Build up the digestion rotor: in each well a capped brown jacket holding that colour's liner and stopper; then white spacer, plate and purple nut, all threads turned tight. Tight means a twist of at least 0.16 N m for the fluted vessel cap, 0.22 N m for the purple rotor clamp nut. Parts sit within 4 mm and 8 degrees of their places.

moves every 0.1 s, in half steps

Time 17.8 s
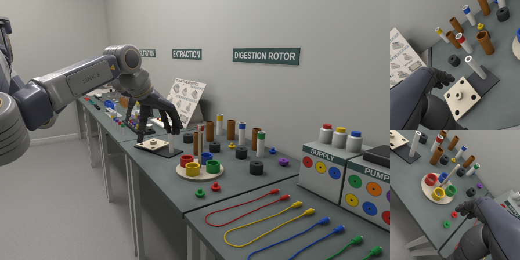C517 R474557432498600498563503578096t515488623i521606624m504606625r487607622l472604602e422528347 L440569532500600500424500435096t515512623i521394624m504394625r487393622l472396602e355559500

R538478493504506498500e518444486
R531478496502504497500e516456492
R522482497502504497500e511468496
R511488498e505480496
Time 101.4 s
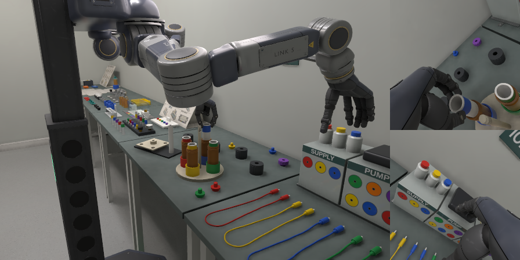C517 R590545410500600500586500551096t515488623i521606624m504606625r487607622l472604602e496511375 L511572507501600502408502461024t515473624i524433625m505434626r490458556l478458551e477485565

L496554502
L497544500
L497532500
L497518500
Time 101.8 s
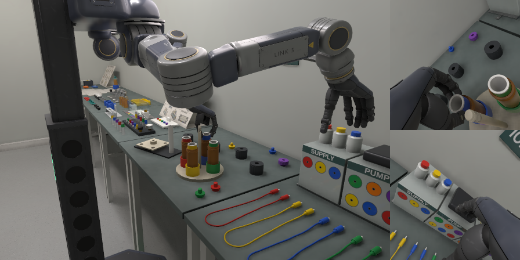C517 R590545410500600500586500551096t515488623i521606624m504606625r487607622l472604602e496511375 L511582507501600502408502461024t515473624i524433625m505434626r490458556l478458551e478492563

Lt500479494i498511497m501512495r500499499
hold
hold
L497494500t501484496i498508498m500509497
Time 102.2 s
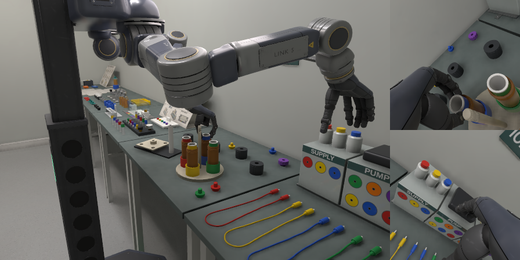C517 R590545410500600500586500551096t515488623i521606624m504606625r487607622l472604602e496511375 L511582507501600502408502461024t513474624i524434625m507434626r490457556l478458551e479493563

L497492500t501494499i500502500m499503499
Lt501500500i500499500m499499500
Lt501501500i500497500m500498500
Lt500503500i500496500m500497500
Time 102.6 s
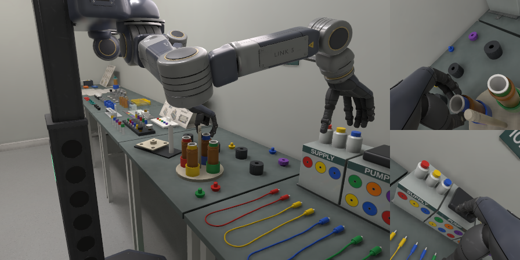C517 R590545410500600500586500551096t515488623i521606624m504606625r487607622l472604602e496511375 L511581506501600502408502461029t514475625i524431625m506431626r490457556l478458551e478493563

Lt500504500i500496500m500496500
Lt500505500i500496500m500495500r500502504l500502504
Lt501503500i500498500r500501503l500501503
L496494502m500499499r500502507l501502505
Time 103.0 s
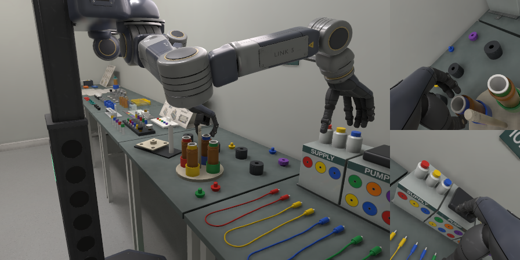C517 R590545410500600500586500551096t515488623i521606624m504606625r487607622l472604602e496511375 L511581506501600502408502461038t514480625i524427625m506426626r490458559l478459554e478492563

L498474503r500501504l500500503e497478500
L501454506l500500503
L513450522r500500502l500500502
L525462544t500495500i500504500m500504500r500500504l501501503
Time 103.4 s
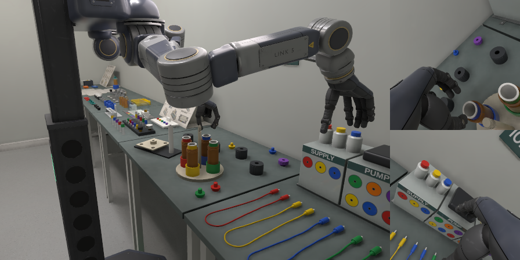C517 R590545410500600500586500551096t515488623i521606624m504606625r487607622l472604602e496511375 L513572510502600502408502461037t515480625i524427625m506427625r490460563l478460558e476487566

L537494563t500494500i500505500e473484542
L546524575t500498500i500501500m500501500e475502539
L549542577499500502500t500494499i499503500m500502500r500500499e477520540
L549550575t500499500i500501500r499500500e481524531
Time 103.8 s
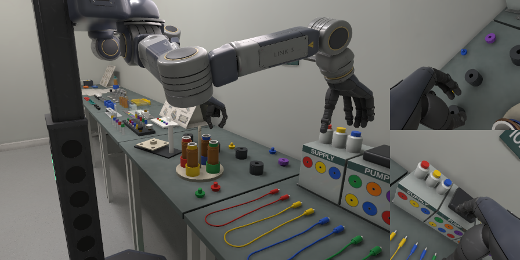C517 R590545411500600500586500551096t515488623i521606624m504606625r487607622l472604602e496511375 L523578526500600502408501461027t515474624i524432625m506431625r490460566l479461560e471486575

L547552573t501493498i499504499m500503499r500500499l500500499e484528528
L546550572498500499500t500501500i501500500m500501500r500500501l500501500e486530522
L544550574i500499500l500500501e488532519
L543554573l500500501e486548522
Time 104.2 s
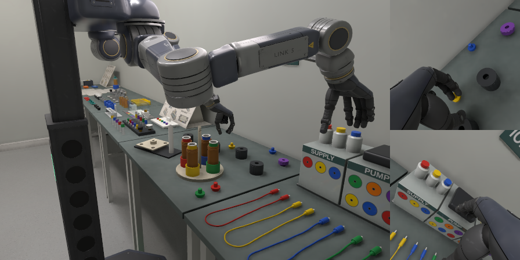C517 R590545410500600500586500551096t515488623i521606624m504606625r487607622l472604602e496512375 L534590542500600501408501461026t515473624i524432625m506432625r490460566l478461560e467493580

L544554571498500499500e483562520
L542554567e491554508
L535542557e498538499
L524530538e494534501
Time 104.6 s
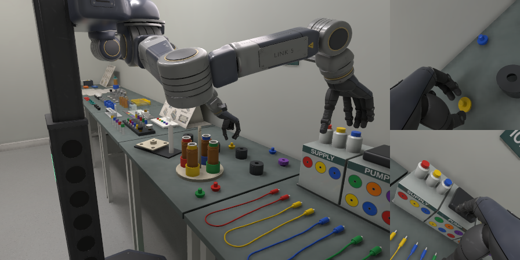C517 R590545411500600500586500551096t515488623i521606624m504606625r487607622l472604602e496512375 L543600555500600500408500461026t515474624i524432625m506432625r490460566l478461560e465503583

L512512521
hold
L497498500
hold
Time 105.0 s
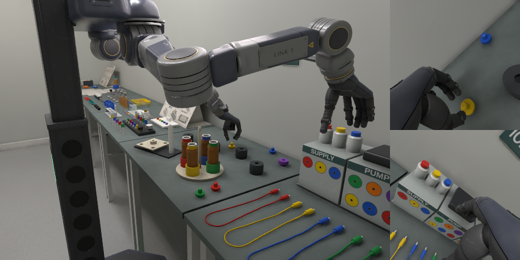C517 R590545410500600500586500551096t515488623i521606624m504606625r487607622l472604602e496511375 L544602557500600500408501461026t515474624i524432625m506432625r490460566l478461560e465506583

L497502500
L498512499
L498524499500502500500t500497500i500504500m500504500
L498528499t500496500
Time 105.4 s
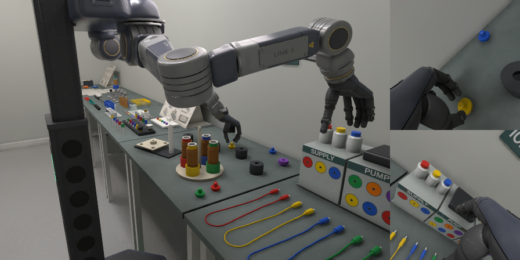C517 R590545410500600500586500551096t515488623i521606624m504606625r487607622l472604602e496511375 L544605556500600500407500462023t515472624i524434625m506434625r490460566l478461560e465508582

L497526500t500496500i500504500m500504500
Lt500496500i500504500m500504500
Li500504500m500504500
L497498500t500497500i500505500m500505500
